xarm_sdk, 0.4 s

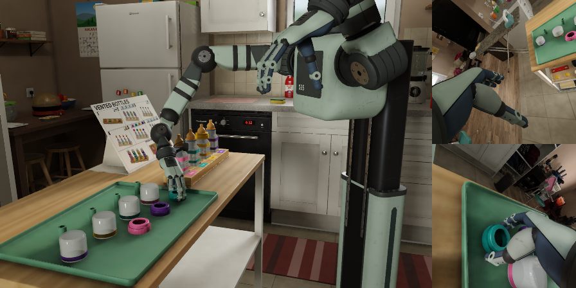R 493 -148 22, -1 0 -100, -17 99 0, 62, tips 13 3 104, 20 76 105, 5 78 106, -8 34 55. L 387 409 395, 0 0 -100, -100 0 0, 81, tips 13 10 103, 18 -89 104, 3 -90 105, -11 -90 102. Base. Camera 667 977 442, -25 -94 -23, -96 26 -1
right.set_servo_cartesian([493.1, -148.1, 21.7, -179.8, -0.4, -170.5])
right.set_gripper_position(650)
right.move_thumb(12.6, 2.9, 104.3)
right.move_index(20.1, 76.3, 105.2)
right.move_middle(5.2, 78.1, 105.5)
right.move_ring(-8.4, 33.9, 55.2)
left.set_servo_cartesian([386.7, 408.6, 394.6, 179.9, -0.1, -90.0])
left.set_gripper_position(850)
left.move_thumb(12.6, 10.3, 103.3)
left.move_index(17.7, -89.0, 104.3)
left.move_middle(3.4, -89.5, 105.3)
left.move_ring(-10.5, -90.1, 102.1)
base.move(0.0, 0.0, 0.0)

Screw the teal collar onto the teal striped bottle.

right.set_servo_cartesian([492.6, -148.6, 18.8, -179.7, -0.3, -170.5])
right.set_gripper_position(545)
right.move_thumb(12.6, 6.3, 105.4)
right.move_index(20.2, 72.3, 105.2)
right.move_middle(5.2, 69.2, 105.5)
left.set_servo_cartesian([386.4, 408.6, 394.6, 179.9, 0.0, -90.0])
base.move(0.0, 0.1, 0.0)
